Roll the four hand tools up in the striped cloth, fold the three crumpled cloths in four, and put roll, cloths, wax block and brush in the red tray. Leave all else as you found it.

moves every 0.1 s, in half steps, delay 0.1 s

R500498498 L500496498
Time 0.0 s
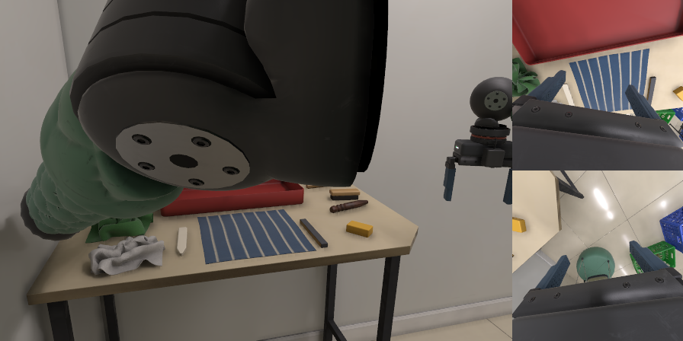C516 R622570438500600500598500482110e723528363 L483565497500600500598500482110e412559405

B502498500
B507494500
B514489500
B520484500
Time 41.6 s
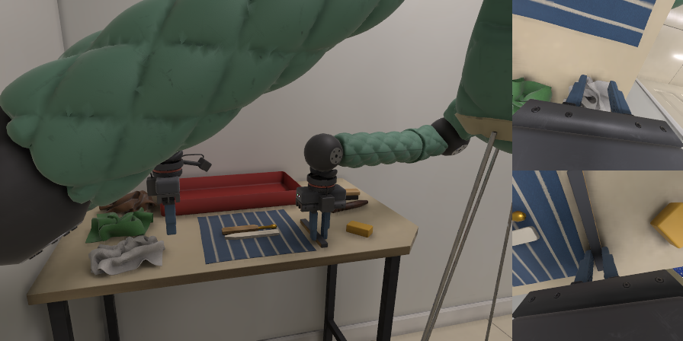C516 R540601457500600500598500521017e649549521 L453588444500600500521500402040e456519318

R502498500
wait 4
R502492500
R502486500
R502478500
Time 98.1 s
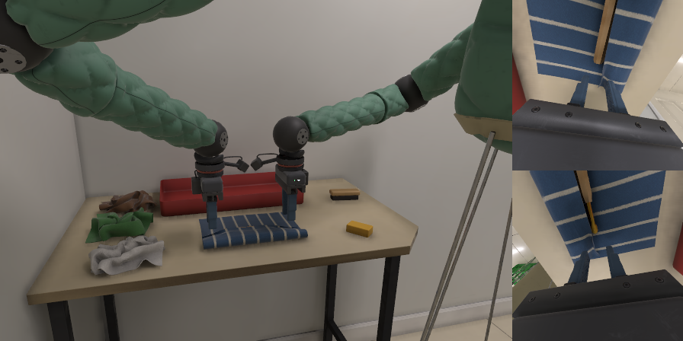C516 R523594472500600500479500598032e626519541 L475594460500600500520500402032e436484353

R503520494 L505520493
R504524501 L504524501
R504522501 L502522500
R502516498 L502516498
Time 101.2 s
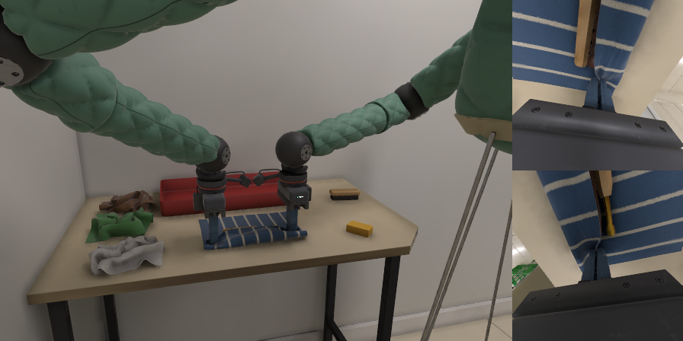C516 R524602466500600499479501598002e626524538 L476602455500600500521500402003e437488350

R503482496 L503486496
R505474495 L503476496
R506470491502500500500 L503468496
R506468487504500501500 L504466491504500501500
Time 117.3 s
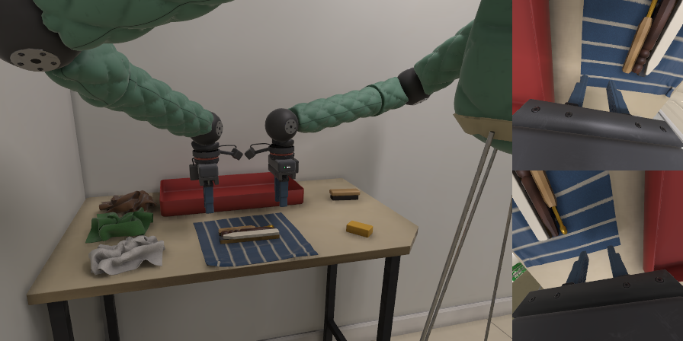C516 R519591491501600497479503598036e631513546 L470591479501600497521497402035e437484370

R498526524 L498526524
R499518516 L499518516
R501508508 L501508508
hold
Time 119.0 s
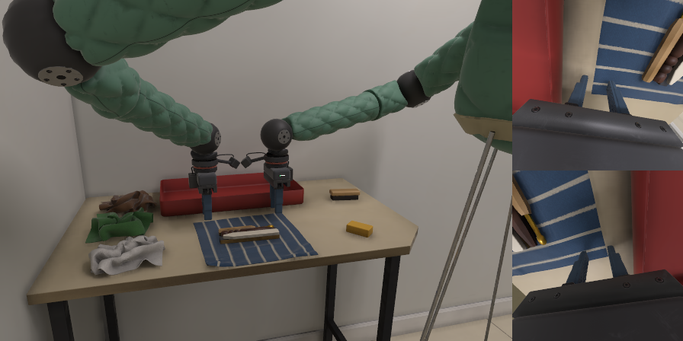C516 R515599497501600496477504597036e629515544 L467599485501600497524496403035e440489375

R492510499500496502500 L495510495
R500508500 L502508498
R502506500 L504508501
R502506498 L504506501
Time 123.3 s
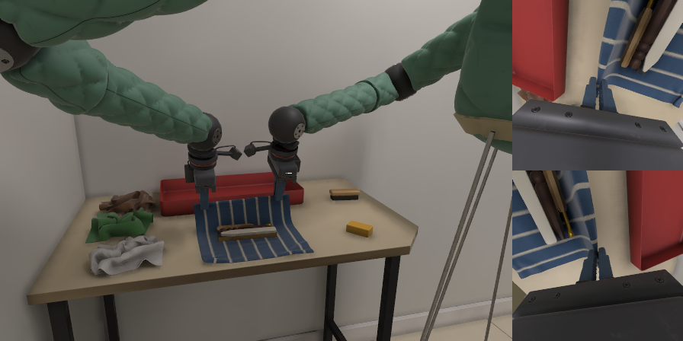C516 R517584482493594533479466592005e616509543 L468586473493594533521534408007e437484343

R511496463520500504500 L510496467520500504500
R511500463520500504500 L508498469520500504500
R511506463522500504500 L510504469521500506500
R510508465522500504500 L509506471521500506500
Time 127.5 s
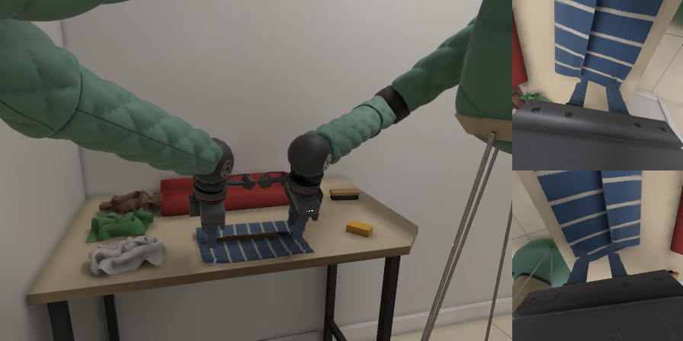C516 R525594449494596528480471594034e610528529 L476594439494596529520529407034e440482320

R507516471467500494500 L509514471467500492500
R507514475472500495500e523514498 L508512477471500493500e488500545
R505508485480500496500 L507508483478500496500
R504502491488500498500 L504502491488500498500
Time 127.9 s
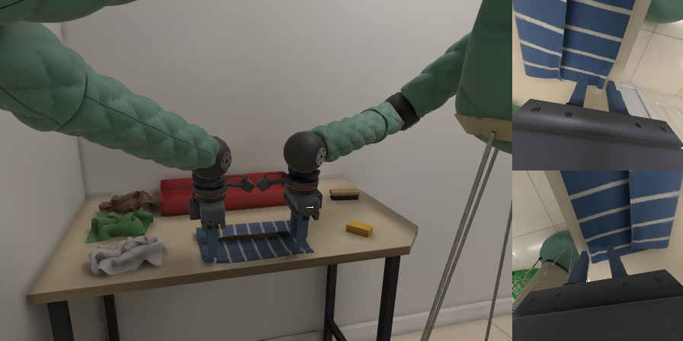C516 R526597444499600507480493598034e616531528 L477597434499600507521507402034e438482328

R505500495
hold
hold
R502504498 L504504501
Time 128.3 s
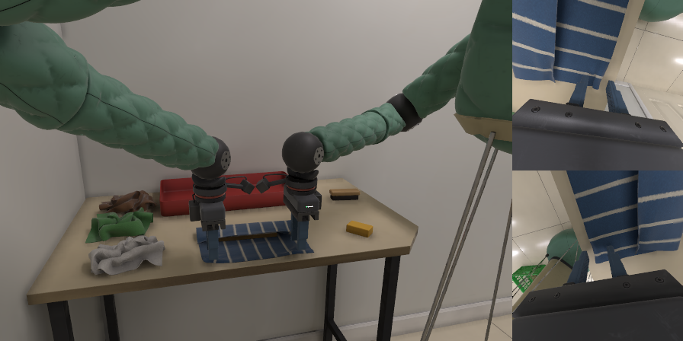C516 R526598443499600503480497598034e617532528 L477598433500600503521503402034e438482328

R503510496 L504510499
R503514494 L502512498
R503512494 L502510498
R505510495 L502510498
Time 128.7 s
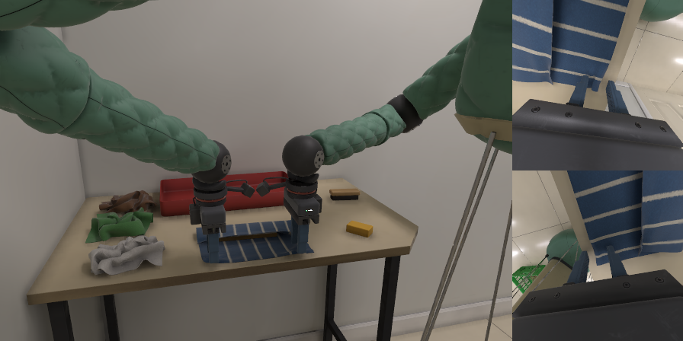C516 R526600442499600503480497598034e617533527 L478600433500600503521503402034e438483329

R505508497 L502508500
R502508498 L504506501
R502506500 L504506499
R502504500
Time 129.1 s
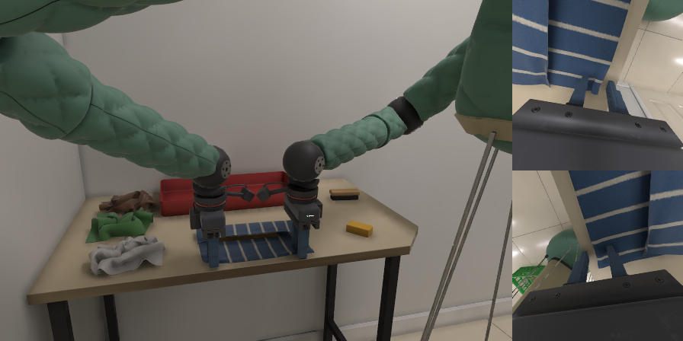C516 R526603442499600503480497598034e617534526 L478603433500600503521503402034e438484329

hold
hold
R502500502500500500495 L502500500500500502495
R502500502500500500490 L502500502500500500490
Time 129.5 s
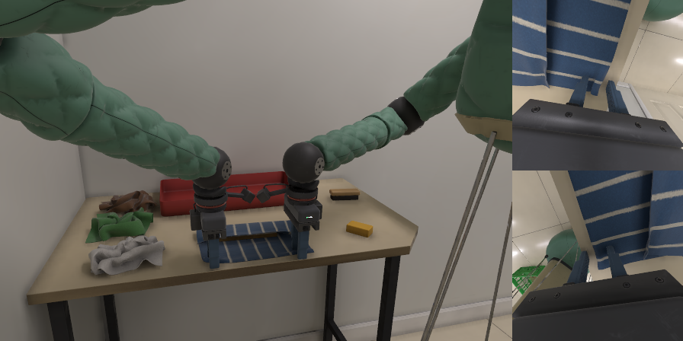C516 R526603442499600503479497598034e617534526 L478603433499600503521503402034e438484330

R501500504 L501500504
R504500503500500500494 L501500506500500500484
R503500505
R503500505500500500495 L502500502500500500496
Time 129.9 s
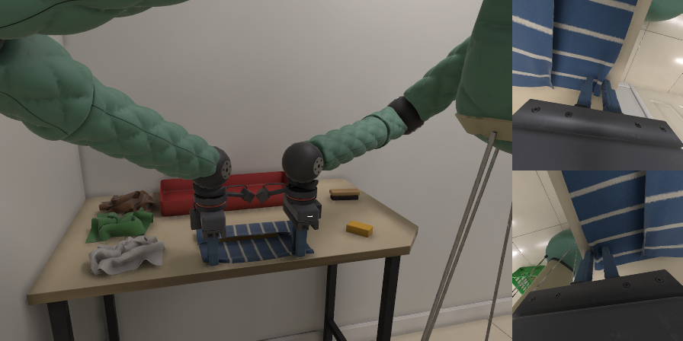C516 R526603442499600503479497598018e617534527 L478603433500600503521503402017e438485330

L501500504
R502500502500500500494 L501500504500500500493
R501500506500500500494 L501500504500500502493
R503500509 L501500504
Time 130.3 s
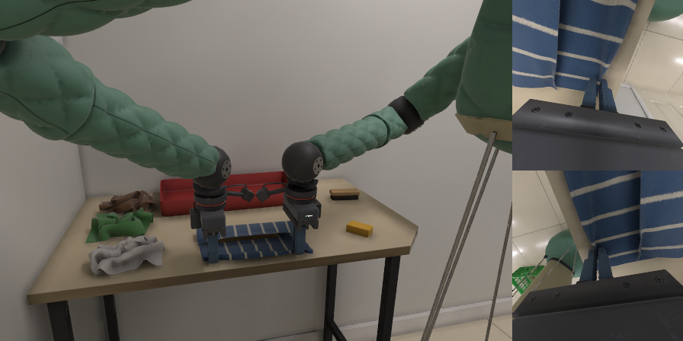C516 R526603443499600503479497598005e617533527 L477603434499600503521503402007e438485331

L501500504500500500500
hold
hold
R504500503 L502500500
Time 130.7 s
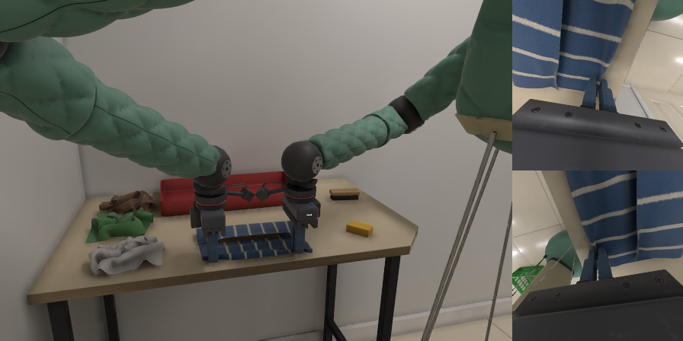C516 R526603444499600503479497598005e618533527 L477603435499600503521503402007e438485332

hold
hold
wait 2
R502496502 L502496502
R503490505498500500500 L502490502498500500500
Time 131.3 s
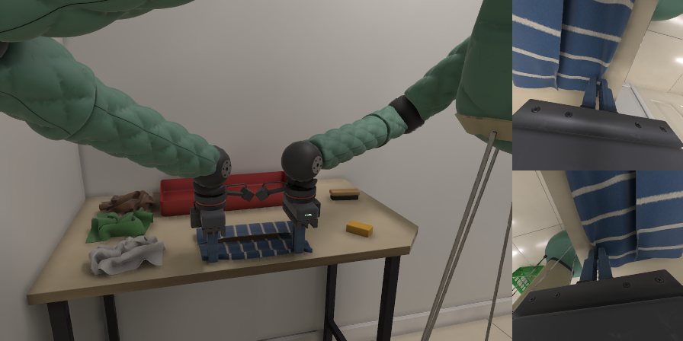C516 R526603444499600503479497598005e618533528 L477603435499600503521503402007e438485332

R503482507496500499500 L502482502496500499500
R503474507496500499495 L503472505496500499500
R501468506494500499500 L503466507494500499500
R501464508492500499500 L501466508492500499500
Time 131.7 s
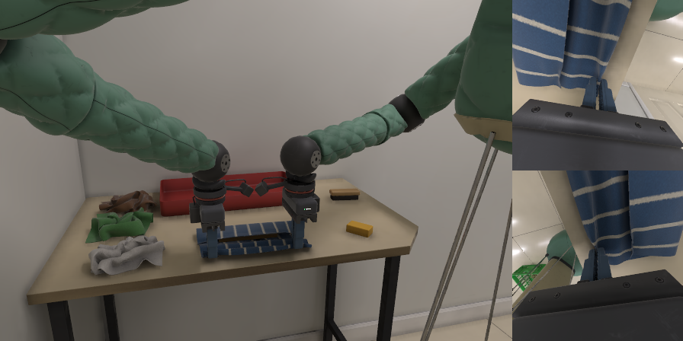C516 R525599446500600500479500598004e619531530 L477599436500600501521501402007e437483333

R499464514492500499500e501480516 L500464512492500499500
R499466518492500499500 L499464518492500499500
R498468520492500499500 L498468522490500498500e493490539
R498470524490500498500 L496470524490500498500e493490539
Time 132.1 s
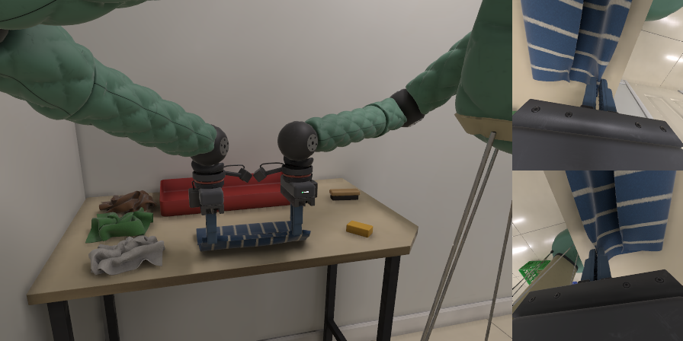C516 R525592449501600494479506598003e621528533 L476592439501600494521494402007e436480338

R495472526490500498500 L495472526492500499500e496496542
R495476526492500499500 L499476528492500499500e496498542
R497480530492500499500 L497478530492500499500e498500546
R496482532492500499500 L497480530492500499500e498500546
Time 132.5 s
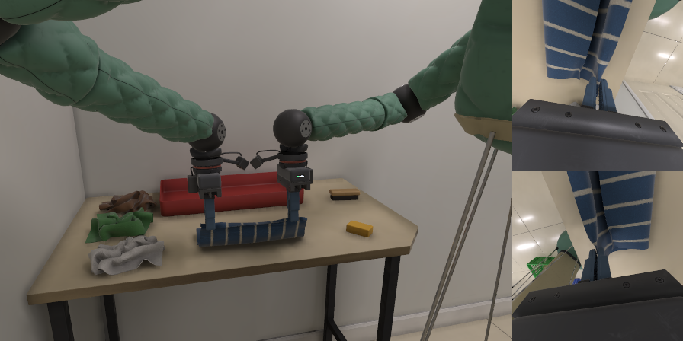C516 R523586455503599487479513597003e624524537 L475586446503599488521488403007e435479345

R497484530492500499500 L497484530492500499500
R497486528494500499500 L495486528492500501500
R497486526494500499500 L498484524494500499500
R498486520496500499500 L499486518496500499500
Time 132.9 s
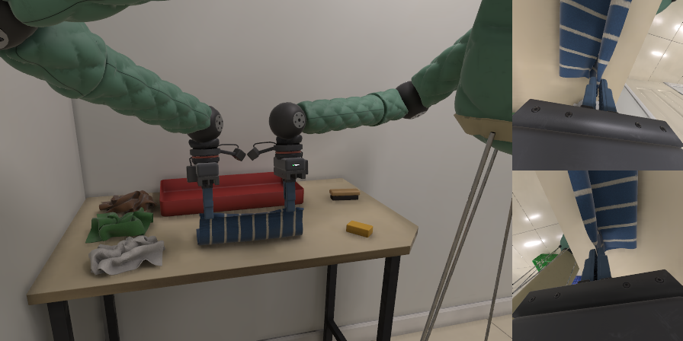C516 R522583462504598482479518596003e627522539 L474583452504598482521481404007e435478353

R499486514496500499500 L499486514
R500486510 L500486510498500500500
R501490506 L501488508
R502492502 L501490506
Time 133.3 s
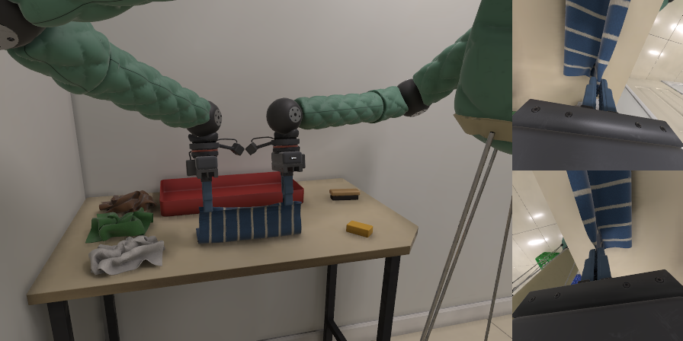C516 R521581465504598480480521596003e627521540 L473581455505598480520479404007e435478355

hold
hold
hold
hold
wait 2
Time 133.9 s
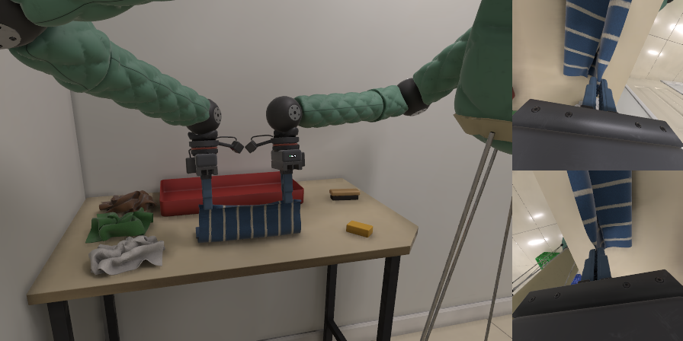C516 R521580465504598480480521596003e627521540 L473581456505598480520479404007e435478356

R502496502498500500500 L502494502498500500500
R501492506496500499500 L501492504496500499500
R502490513492500499500 L502490511494500499500
R501490514490500498500 L501490514492500499500
R499490518490500498500 L499490516490500498500
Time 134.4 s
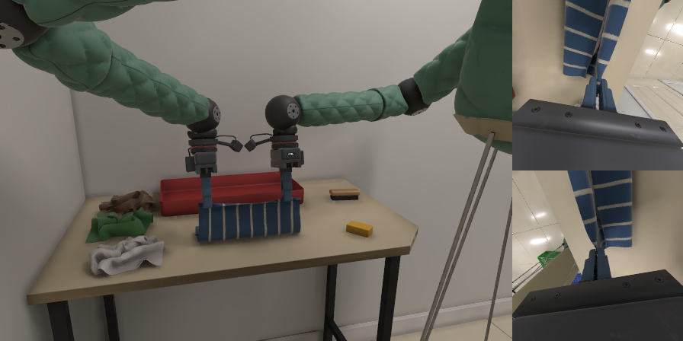C516 R521579467505597476480525595003e629521541 L472579457505597477520476405007e435478359

R498490520490500498500 L499492518488500498500
R498496520486500498500 L498494520486500498500
R498500522484500497500 L498498522484500497500
R498500520488502498500 L498500520488500500500
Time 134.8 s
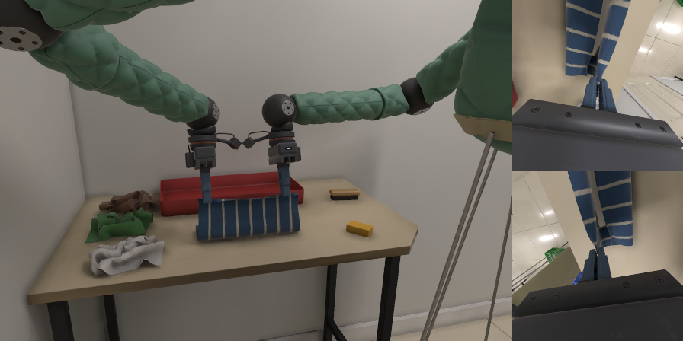C516 R520579471507594467480534592003e631521541 L471579462508594467520467408007e436478368

R499500514492500499500 L501500514490500500500
L503498507
R502498500498500500500
hold
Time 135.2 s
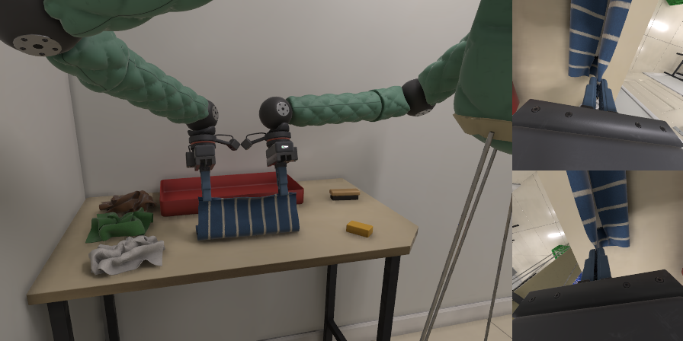C516 R519579474508592462481539590003e632521541 L471579464508592462519461410007e436479372

hold
R501500506498500500500 L501500504498500500500
R499506514496500499500 L500506512496500499500
R498512520494500499500 L499510518494500499500
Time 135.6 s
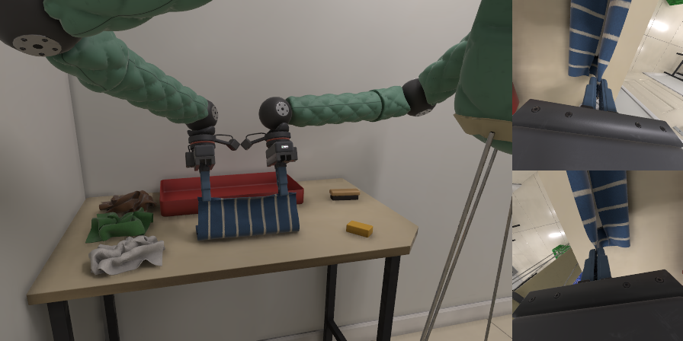C516 R519579475509592461481540590003e633522541 L471580465508592461519460410007e437480374

R500516524492500499500 L498514524492500499500e513512551
R499518526490500498500 L498518524492500499500
R498520524492500501500 L498520524492500499500
R498524520492500499500 L498524520492500499500
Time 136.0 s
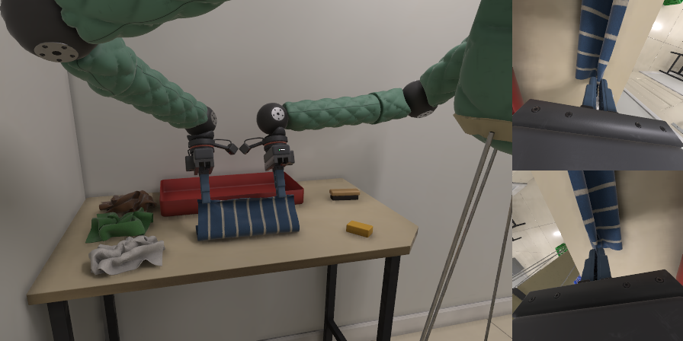C516 R518584480510589455481546587003e634523541 L470584470510589456519455413007e439482383

R498526520494500499500 L499526518494502499500
R497526518496500499500e489506492 L497526516496500501500
R499528514e489506492 L499526516498500502500
R500530512e490510490 L500528512
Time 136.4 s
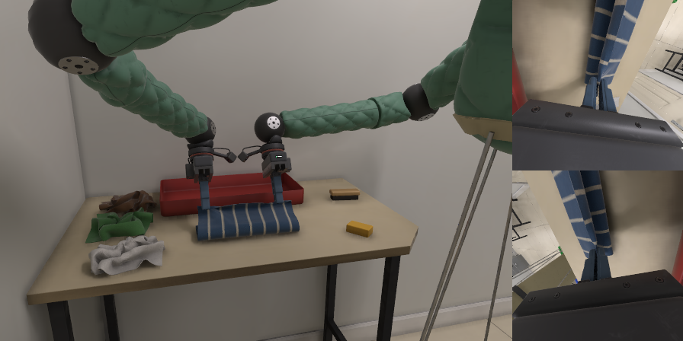C516 R517590485511587451482550585003e634525539 L469590474510587452518450415007e442486390

R501528508e490512490 L503528509500500500500
R501524504e490510490 L501524504
R502522500e490510490 L502522500
R503516496e490510490 L503516496
